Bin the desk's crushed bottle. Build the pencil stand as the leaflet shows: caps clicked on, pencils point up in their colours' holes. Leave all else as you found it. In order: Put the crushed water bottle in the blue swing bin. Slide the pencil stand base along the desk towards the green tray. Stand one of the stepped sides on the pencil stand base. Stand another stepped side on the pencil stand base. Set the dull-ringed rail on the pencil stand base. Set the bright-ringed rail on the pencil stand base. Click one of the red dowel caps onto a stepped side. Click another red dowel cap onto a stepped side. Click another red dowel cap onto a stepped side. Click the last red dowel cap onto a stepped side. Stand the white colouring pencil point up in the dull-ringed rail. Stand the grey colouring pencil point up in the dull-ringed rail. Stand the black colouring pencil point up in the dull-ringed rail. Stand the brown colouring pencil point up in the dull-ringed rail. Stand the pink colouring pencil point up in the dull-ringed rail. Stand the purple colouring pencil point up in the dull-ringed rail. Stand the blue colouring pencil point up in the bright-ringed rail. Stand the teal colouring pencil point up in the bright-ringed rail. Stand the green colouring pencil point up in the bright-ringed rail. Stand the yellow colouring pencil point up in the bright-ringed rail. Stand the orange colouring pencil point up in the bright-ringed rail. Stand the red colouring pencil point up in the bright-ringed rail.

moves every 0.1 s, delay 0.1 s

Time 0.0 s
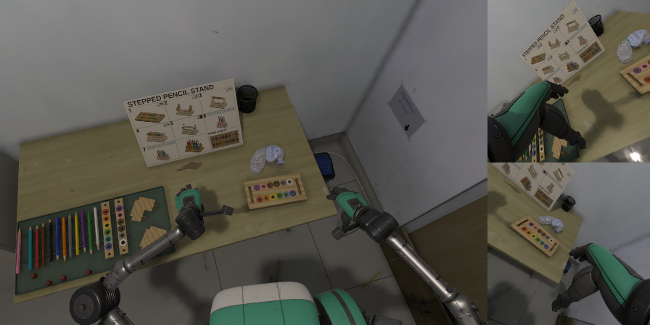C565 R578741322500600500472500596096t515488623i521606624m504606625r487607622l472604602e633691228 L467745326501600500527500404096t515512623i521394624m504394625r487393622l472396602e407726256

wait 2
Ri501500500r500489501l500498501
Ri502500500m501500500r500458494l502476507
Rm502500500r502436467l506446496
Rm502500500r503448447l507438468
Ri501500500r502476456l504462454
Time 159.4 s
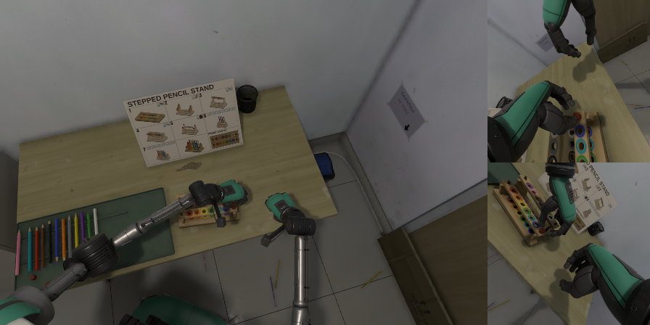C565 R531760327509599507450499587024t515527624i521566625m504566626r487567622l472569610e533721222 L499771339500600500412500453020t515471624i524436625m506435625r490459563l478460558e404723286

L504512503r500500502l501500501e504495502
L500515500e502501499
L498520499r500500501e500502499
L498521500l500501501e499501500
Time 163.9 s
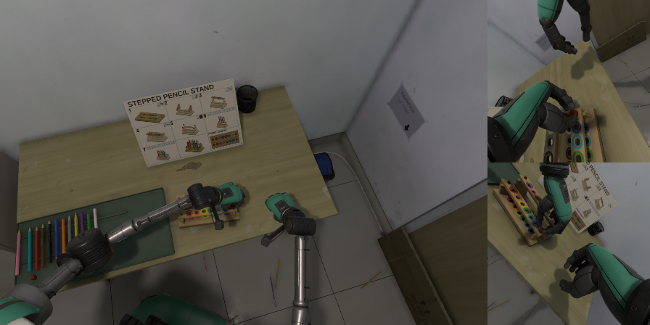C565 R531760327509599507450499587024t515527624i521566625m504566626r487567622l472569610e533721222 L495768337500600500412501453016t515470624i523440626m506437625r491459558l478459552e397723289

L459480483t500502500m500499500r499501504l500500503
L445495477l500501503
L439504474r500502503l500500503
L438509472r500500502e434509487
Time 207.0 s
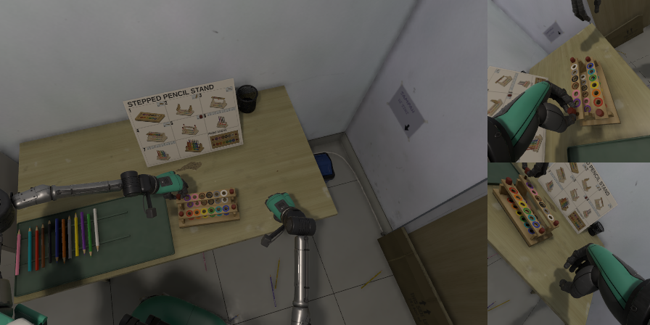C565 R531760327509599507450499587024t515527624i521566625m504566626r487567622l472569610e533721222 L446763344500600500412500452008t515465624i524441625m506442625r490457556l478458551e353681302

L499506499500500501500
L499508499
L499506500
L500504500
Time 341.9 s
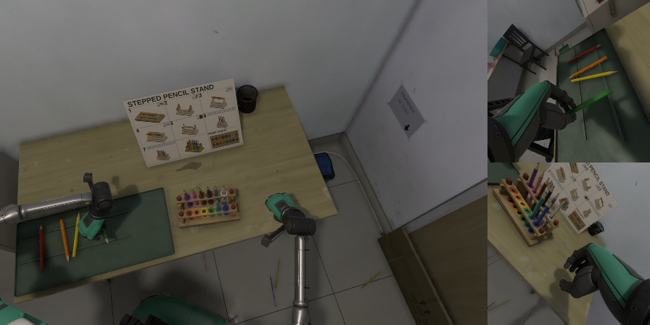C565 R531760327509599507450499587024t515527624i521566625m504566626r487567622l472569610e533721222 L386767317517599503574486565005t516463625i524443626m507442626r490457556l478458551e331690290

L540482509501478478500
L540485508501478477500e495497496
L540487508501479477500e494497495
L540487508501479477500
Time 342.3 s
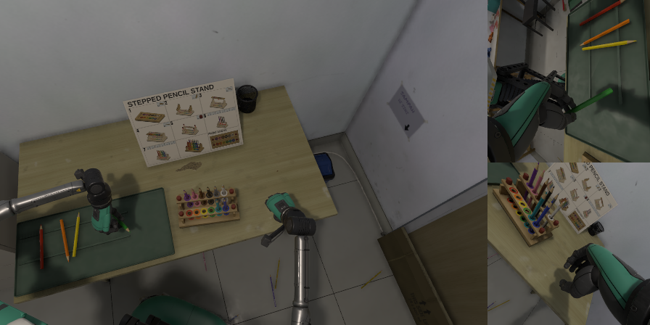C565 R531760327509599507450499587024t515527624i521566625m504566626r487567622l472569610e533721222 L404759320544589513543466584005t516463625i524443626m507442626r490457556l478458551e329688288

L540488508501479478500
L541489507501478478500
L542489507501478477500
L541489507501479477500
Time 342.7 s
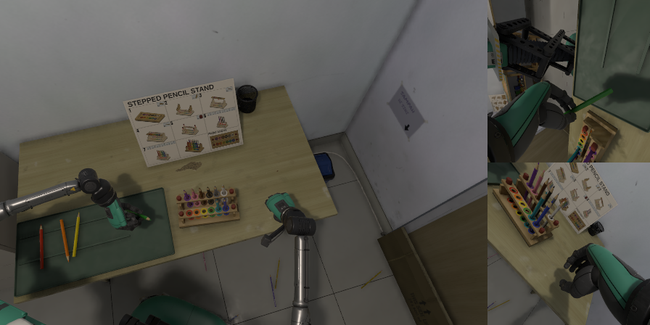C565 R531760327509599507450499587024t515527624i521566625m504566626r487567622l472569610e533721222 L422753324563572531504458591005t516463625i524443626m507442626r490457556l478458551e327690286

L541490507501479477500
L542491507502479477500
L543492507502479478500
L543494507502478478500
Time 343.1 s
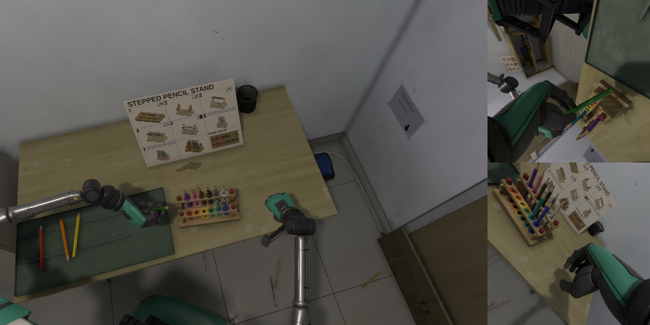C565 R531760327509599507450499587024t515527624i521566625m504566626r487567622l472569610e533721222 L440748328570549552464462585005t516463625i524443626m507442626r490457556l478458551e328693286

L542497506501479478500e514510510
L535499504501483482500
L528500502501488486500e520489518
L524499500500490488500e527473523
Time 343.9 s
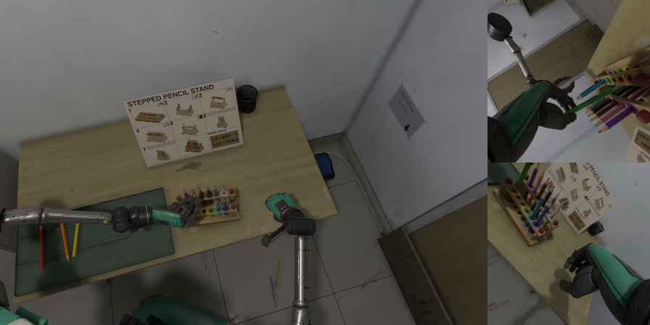C565 R531760326509599507450499587024t515527624i521566625m504566626r487567622l472569610e533721222 L464745333558521579422487561005t516463625i524443626m507442626r490457556l478458551e345688298

L523515503501488489500
L511515501501494494500
L504512500
L500507500
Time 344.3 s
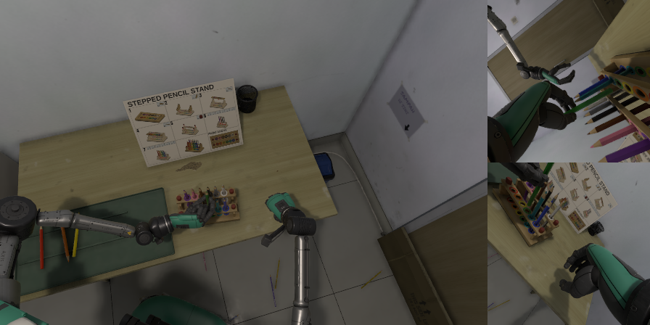C565 R531760327509599507450499587024t515527624i521566625m504566626r487567622l472569610e533721222 L474750335545511589411501545005t516463625i524443626m507442626r490457556l478458551e358699301

L500503499
L500501499
hold
hold
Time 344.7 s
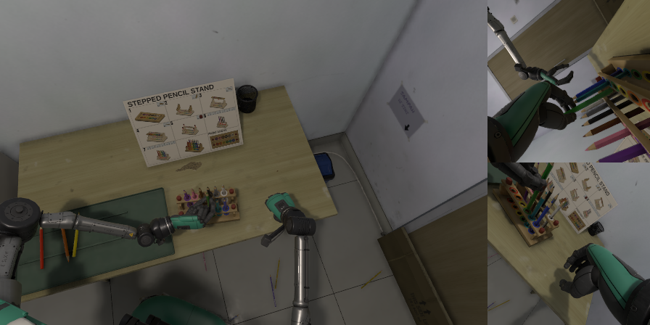C565 R531760327509599507450499587024t515527624i521566625m504566626r487567622l472569610e533721222 L474752335545511588411501546005t516463625i524443626m507442626r490457556l478458551e358699301

L500505499501500499500
L501509498501500497500e505506499
L501510498
L500507500
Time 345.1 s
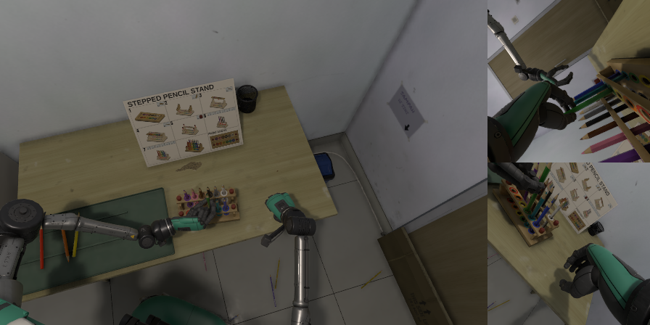C565 R531760327509599507450499587024t515527624i521566625m504566626r487567622l472569610e533721222 L474754335546509589411503546005t516463625i524443626m507442626r490457556l478458551e360701301

L500506499
L500502500
Lt502490497i498507498r500499499
hold
hold
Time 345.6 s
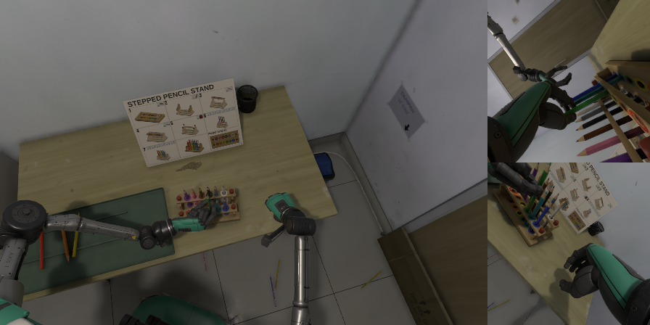C565 R531760327509599507450499587024t515527624i521566625m504566626r487567622l472569610e533721222 L474756334546509588411503546005t516463625i524443626m507442626r490457556l478458551e360702301

L499511500
L499523500
L499525499
L500519500
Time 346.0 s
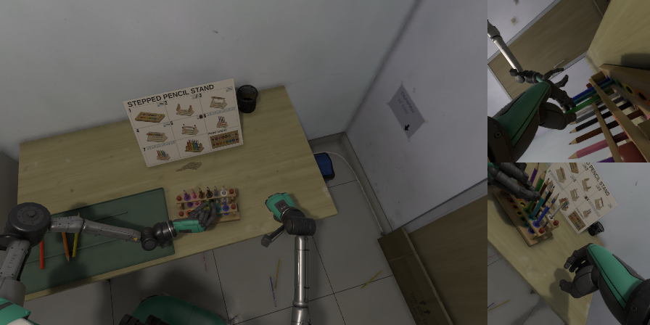C565 R531760327509599507450499587024t515527624i521566625m504566626r487567622l472569610e533721222 L474763335546509589411503546005t516463625i524443626m507442626r490457556l478458551e362706300

L500514499
L499511499
L499506500
L500502500
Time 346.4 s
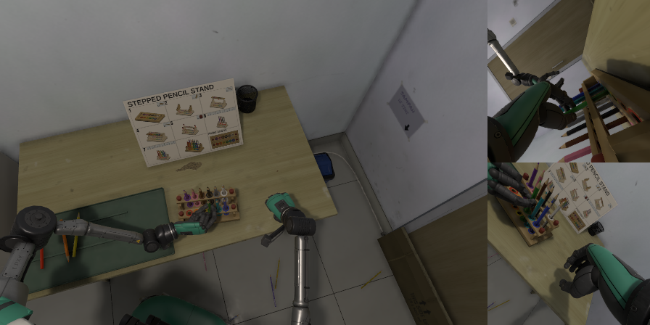C565 R531760327509599507450499587024t515527624i521566625m504566626r487567622l472569610e533721222 L474768334546509588411503546005t516463625i524443626m507442626r490457556l478458551e364709299

hold
L500500500
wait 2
Lt501493498i499505498m500504499
Lt500497499i500502499m500501499
L500500499t500501500i500499500m500499500
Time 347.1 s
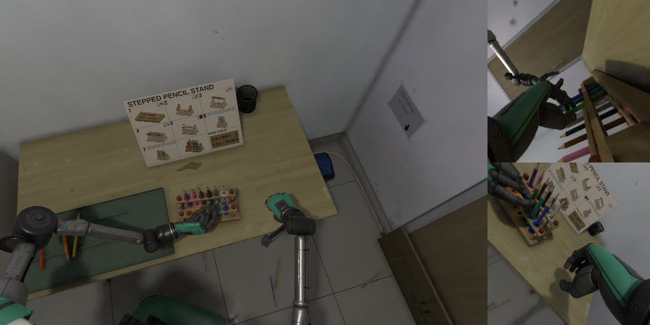C565 R531760327509599507450499587024t515527624i521566625m504566626r487567622l472569610e533721222 L474768335546509589411503546006t516463625i524443626m507442626r490457556l478458551e364709299

Lt500501500i500498500
Lt500502500i500498500m500498500
Lt500502500i500497500m500497500
Lt500504500i500495500m500495500r500501501l500501501
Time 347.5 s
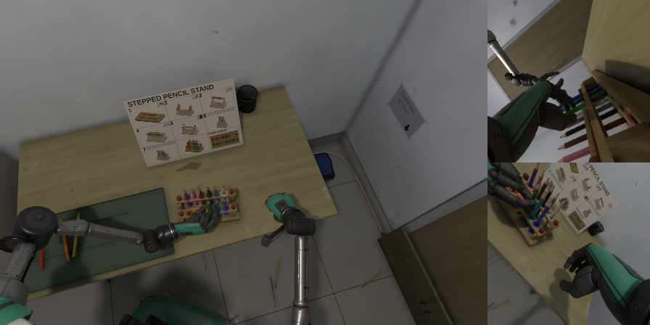C565 R531760327509599507450499587024t515527624i521566625m504566626r487567622l472569610e533721222 L474768334546509589411503546011t515466625i524440626m507440626r490457556l478458551e364709299

Li500497500m500497500r500501502l500502504
Lt500502499i500499499m500500499r500502506l500501503
Lr500501504l501501505
Lr500501507l501501504
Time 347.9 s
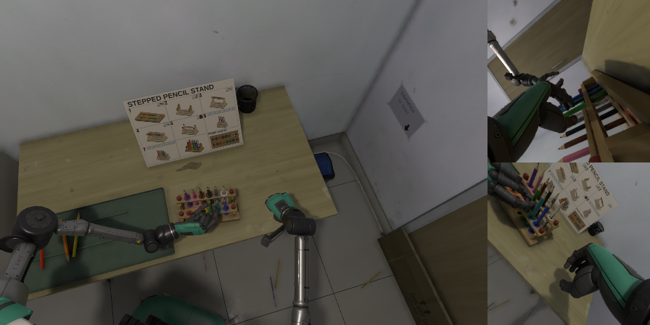C565 R531760327509599507450499587024t515527624i521566625m504566626r487567622l472569610e533721222 L474768334546509589411503546016t515468624i524438625m507438625r490459561l478460555e364709299

Lr500501505l501501504
L499499499l500500502
L496496493l500500502e497496501
L493491487r500500501e492494501
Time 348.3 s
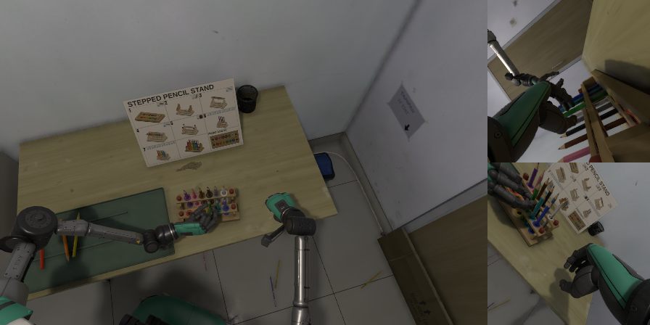C565 R531760327509599507450499587024t515527624i521566625m504566626r487567622l472569610e533721222 L473768333546509589411503546016t515469624i524438625m507438625r490460565l478461559e363708299

L493485484e487492501
L492481485e485492500
L494477488e486489500
L496474491e487488500
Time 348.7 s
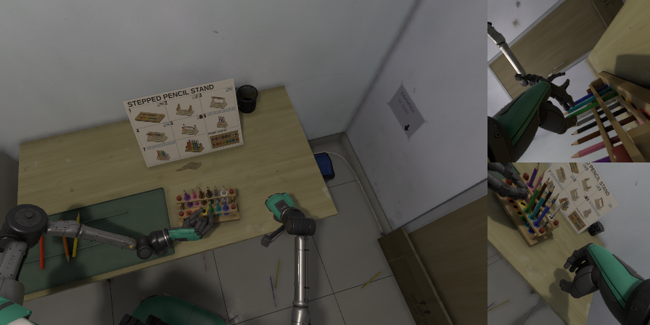C565 R531760327509599507450499587024t515527624i521566625m504566626r487567622l472569610e533721222 L470760327546509589411503546016t515469624i524438625m507438625r490460566l478461560e357705299

L498480494e492490501
L498489497
hold
L500498500
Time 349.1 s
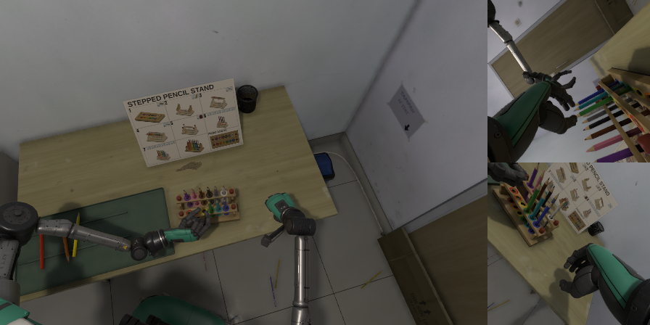C565 R531760327509599507450499587024t515527624i521566625m504566626r487567622l472569610e533721222 L469755326546509589411503546016t515469624i524438625m507438625r490460566l478461560e355702300

hold
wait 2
L501500499
L503499499500501499500
L507497499499502499500e500504499
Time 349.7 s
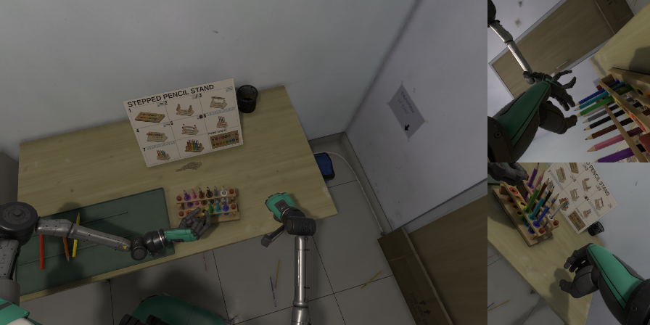C565 R531760327509599507450499587024t515527624i521566625m504566626r487567622l472569610e533721222 L470755325546509588411503546016t515469624i524438625m507438625r490460566l478461560e355702300

L510495498498503499500e500506498
L513493497497504498500e501507498
L516490497496505497500e502507498
L518489497496505498500e502510497
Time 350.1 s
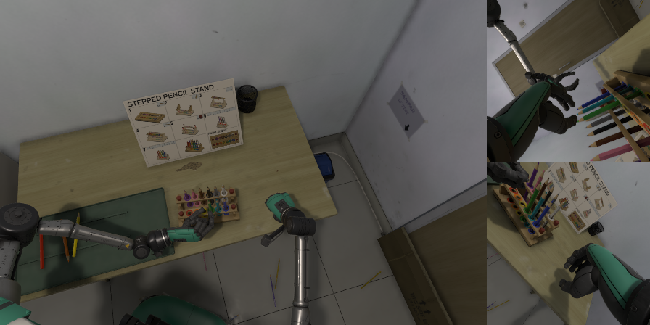C565 R531760327509599507450499587024t515527624i521566625m504566626r487567622l472569610e533721222 L473753325549510586413506549016t515469624i524438625m507438625r490460566l478461560e355704299

L519487498496506498500e501511496
L518486499495506497500e501513495
L517484501495506497500e501513494
L516484504495506498500e501514494
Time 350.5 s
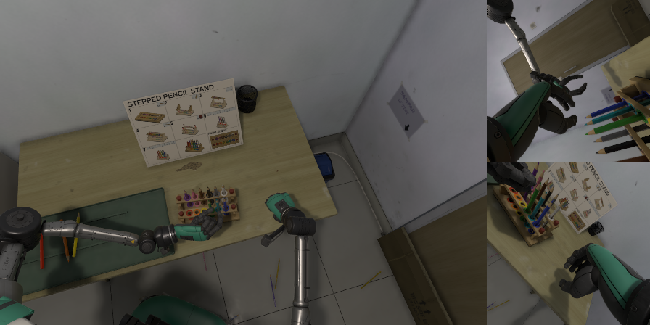C565 R531760327509599507450499587024t515527624i521566625m504566626r487567622l472569610e533721222 L482748324557514581418512555016t515469624i524438625m507438625r490460566l478461560e356708298

L514483507494506498500e501515493
L510483509494506499500e500517491
L505483513494505500500e499517490
L499485517493504500500
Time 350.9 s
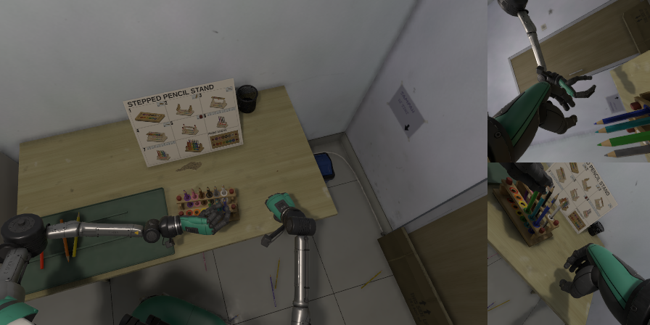C565 R531760327509599507450499587024t515527624i521566625m504566626r487567622l472569610e533721222 L488740327564520574423520561016t515469624i524438625m507438625r490460566l478461560e356716294

L493488521492503501500
L486491525492501502500e497517487
L478494528491500503500e496517486
L470501530490499504500e495518484
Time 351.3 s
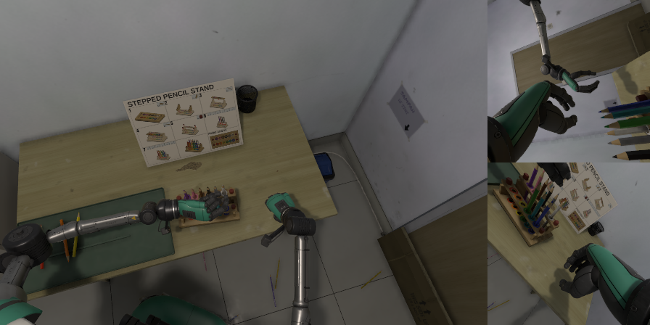C565 R531760327509599507450499587024t515527624i521566625m504566626r487567622l472569610e533721222 L484736336566530569425525561016t515469624i524438625m507438625r490460566l478461560e355724288

L462506532489498505500e495517483
L454511531488497506500e494517482
L445516530487496508500e493516481
L438522526485495508500e492515480
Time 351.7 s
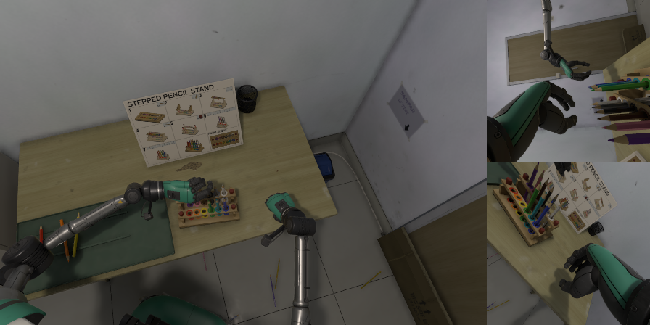C565 R531760327509599507450499587024t515527624i521566625m504566626r487567622l472569610e533721222 L467740349561546564421529554016t515469624i524438625m507438625r490460566l478461560e352731280

L432526522484494508500e491513479
L426530516483493509500e491512478
L422531509482492509500e490511478
L420533502481492508500e490510478
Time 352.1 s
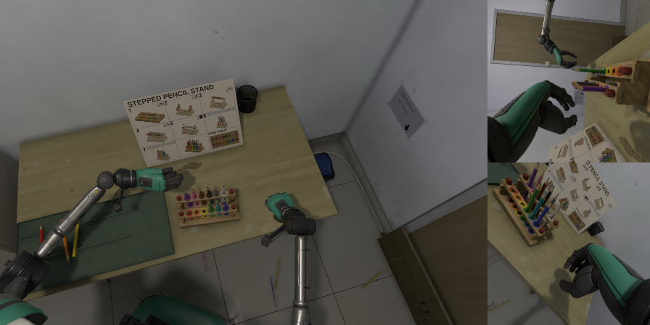C565 R531760327509599507450499587024t515527624i521566625m504566626r487567622l472569610e533721222 L437753357550567555414531540016t515469624i524438625m507438625r490460566l478461560e348736271

L420533494480492508500e490509478
L421532487480492508500e490507478
L422529481480492508500e490506479
L426526476481493507500e490505480
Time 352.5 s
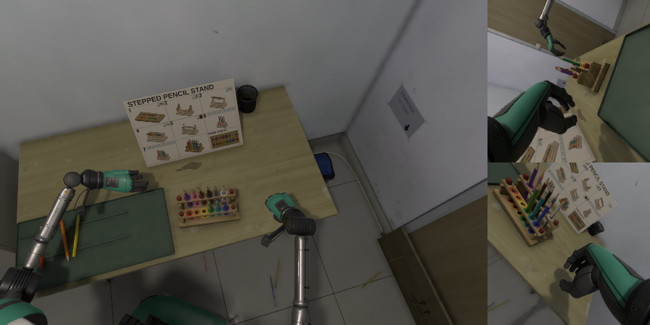C565 R531760327509599507450499587024t515527624i521566625m504566626r487567622l472569610e533721222 L402768353536585537407530521016t515469624i524438625m507438625r490460566l478461560e344740261

L431524472481493506500e491504481
L436520469482493505500e492502481
L442516468483493504500e492501483
L449512468485494503500e493501485
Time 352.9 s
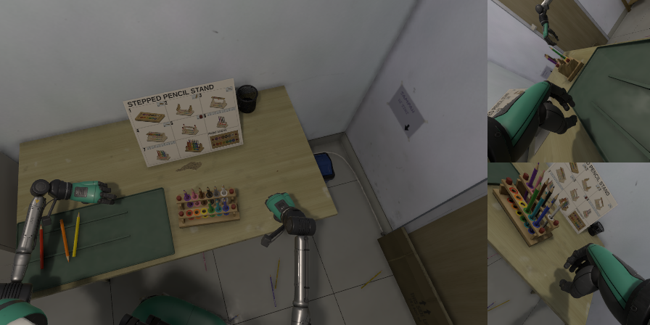C565 R531760327509599507450499587024t515527624i521566625m504566626r487567622l472569610e533721222 L373778340527595516404527504016t515469624i524438625m507438625r490460566l478461560e340741253

L456510470487495503500e494501487
L463507473488496503500e495500489
L471505477490496502500e495499491
L478503481492497501500e496499493
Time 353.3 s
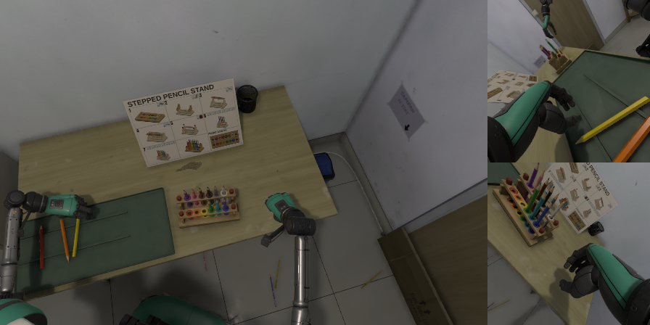C565 R531760327509599507450499587024t515527624i521566625m504566626r487567622l472569610e533721222 L356782328524597502403524493016t515469624i524438625m507438625r490460566l478461560e339742249

L484501486495498501500e498499495
L491501492497499501500e499500497
L496500497
hold
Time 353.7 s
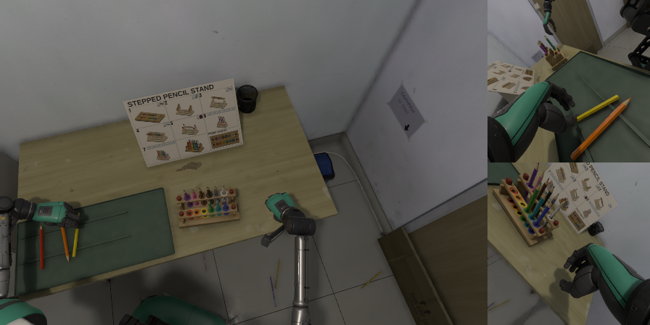C565 R531760327509599507450499587024t515527624i521566625m504566626r487567622l472569610e533721222 L349784321523597494403522487016t515469624i524438625m507438625r490460566l478461560e337741246

hold
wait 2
Lt500496499i499502499m500502499r500500499l500500499
Lt500498500i500502500m500501500r499500500l501500500
Lt500497500i500501500r500500499l501500499
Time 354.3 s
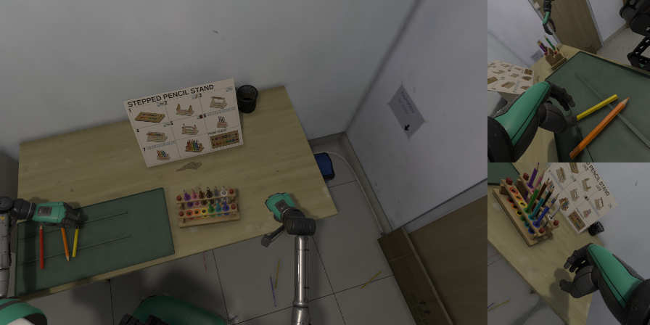C565 R531760327509599507450499587024t515527624i521566625m504566626r487567622l472569610e533721222 L348784321522597494403521488013t515467624i523439625m507439625r490460566l478461559e337741246

Lt500497499i500501500m499501500r500500497l501500498
Lt500502500i500499500m500499500r500500501l500500501
L501503500t500498500i500501500m500502500r500500501l500499500
L502513500499500500500t500497500i500502500m500502500r500499498l500499498e496498500
L502520500r500500497e494496500
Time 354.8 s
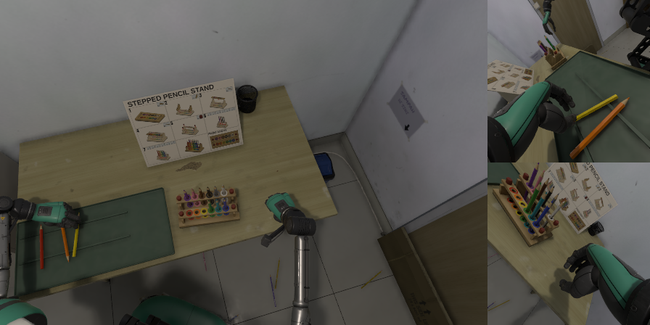C565 R531760327509599507450499587024t515527624i521566625m504566626r487567622l472569610e533721222 L349785321522597494403521488011t515465624i524440625m506440625r490460566l479461559e337741246

L500516500t499502501i500500501m500499501r500500501l500501501e496497500
L499509500r500500502
L500505500i500499500r500500502
L500503500t500502500r500500501
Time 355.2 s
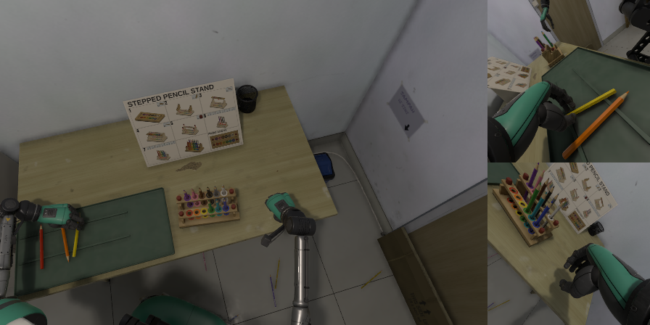C565 R531760327509599507450499587024t515527624i521566625m504566626r487567622l472569610e533721222 L349791321522597493403521487011t515466624i524440626m506440626r490460565l479461559e336740247

L500503500
L500503500
hold
hold
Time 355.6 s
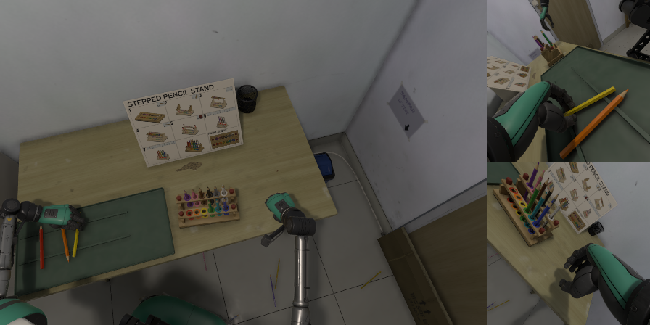C565 R531760327509599507450499587024t515527624i521566625m504566626r487567622l472569610e533721222 L349792321522597493403521487012t515467624i524440625m506440626r490460566l478461559e336740247

Lt500496500i500503500m500505499
Lt500495500i500504500m500506499
Li500504500
Lt500498499i500500499m500501499
Lt500494498i499502499m500503498r500500498l500499499
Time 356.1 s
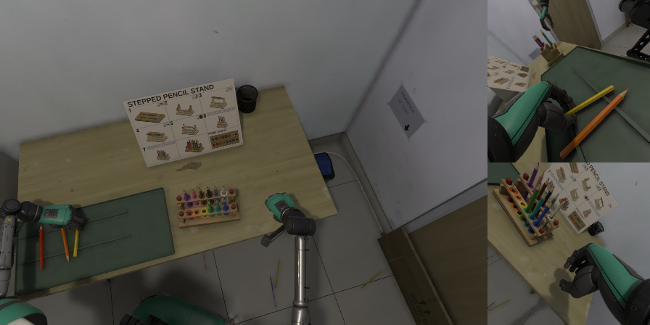C565 R531760327509599507450499587024t515527624i521566625m504566626r487567622l472569610e533721222 L349792321522597493403521487008t515465625i524442626m507443626r490460566l478461559e336740247

Lr500500497l501500497
hold
Li500503499r500500497l501500497
hold
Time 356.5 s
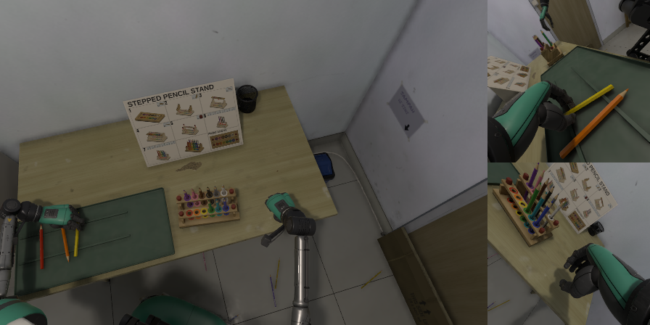C565 R531760327509599507450499587024t515527624i521566625m504566626r487567622l472569610e533721222 L349792321522597493403521487007t515464624i523442625m507443625r490460563l479461557e336740247

Lm499503499r500500497l500499498
hold
L501495500t501493498i499503499m499504498r500499498l500499498
L502481500501500500500t501492497r500499498l500499498
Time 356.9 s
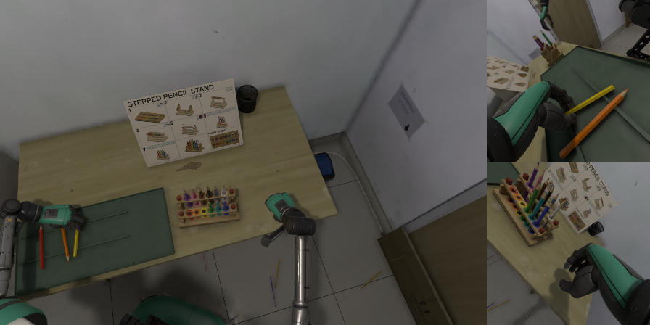C565 R531760327509599507450499587024t515527624i521566625m504566626r487567622l472569610e533721222 L349792321522597493403521487007t515464624i524443625m506443625r490460560l479460555e336740247

L508466500503501500500r500499498e490495490
L524458501509502499500r500499498l500499498e493498483
L541458501515504499500i499504499r500499498
L552462502519504498500
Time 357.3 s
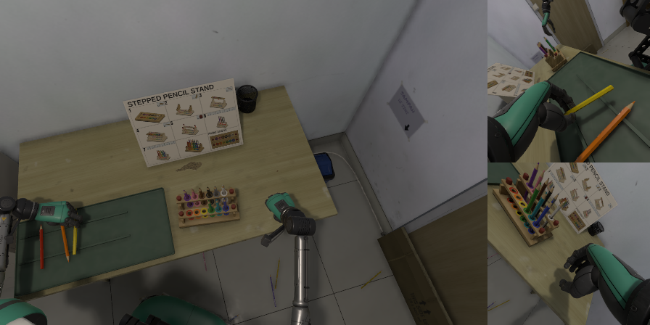C565 R531760327509599507450499587024t515527624i521566625m504566626r487567622l472569610e533721222 L353780322522598499403522490006t515463624i523442625m506443625r490459558l478459553e333739243

L556467503521504498500
L558471504522505498500r499499499l500500499
L559474503523505498500e523513488
L559477504524505498500e525514489
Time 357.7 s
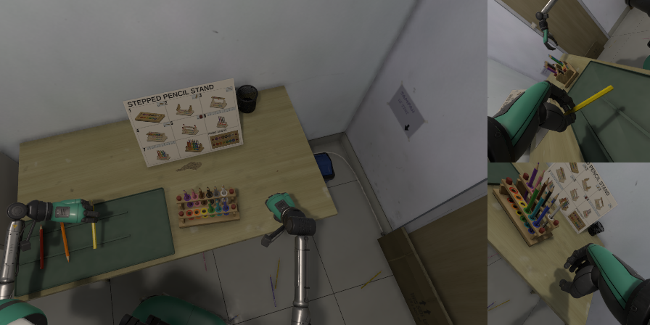C565 R531760327509599507450499587024t515527624i521566625m504566626r487567622l472569610e533721222 L376766324524594526403524503006t515463624i523442625m506443625r490458557l478459551e339744235

L560479504524505498500e525512490
L561481504524505498500
L562482504524506498500
L561484504525506498500
